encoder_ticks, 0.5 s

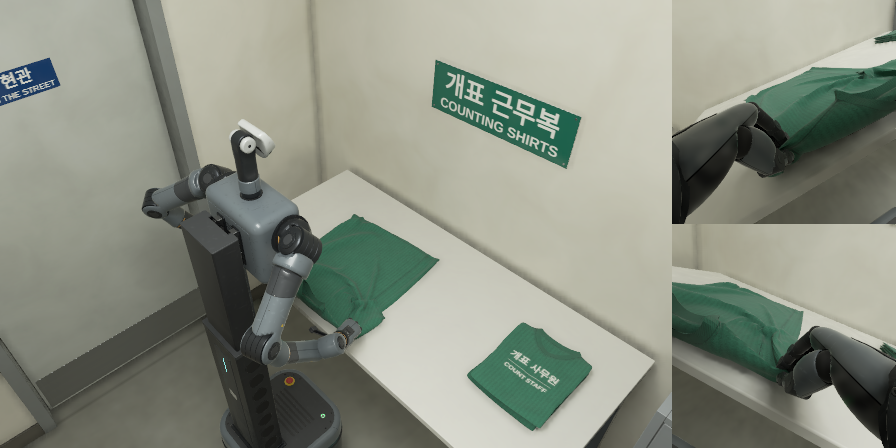R joints -55 24 -20 103 -36 13 60, 223 -204 37, 21 36 -91, 97 6 24, 0, tips 16 45 121, 24 56 125, 6 56 125, -13 50 121. L joints -44 53 -23 107 -157 -10 -152, 224 210 40, 20 -36 -91, -97 9 -24, 0, tips 18 -40 122, 24 -57 125, 6 -55 125, -13 -49 122. Torso joints 841. Base. Camera -599 -1172 1668, 48 58 -65, 75 -66 -4
1424,2322,1824,3221,1635,2200,2726,0,16,45,121,24,56,125,6,56,125,-13,50,121,1550,2656,1782,3262,260,1932,322,0,18,-40,122,24,-57,125,6,-55,125,-13,-49,122,841,0,0,2048

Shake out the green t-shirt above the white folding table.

1408,2209,1881,3166,1607,2323,2641,0,21,66,111,23,39,117,6,48,120,-13,51,121,1548,2616,1770,3206,270,1818,254,0,21,-64,111,22,-38,117,6,-45,120,-13,-49,121,842,0,0,2048
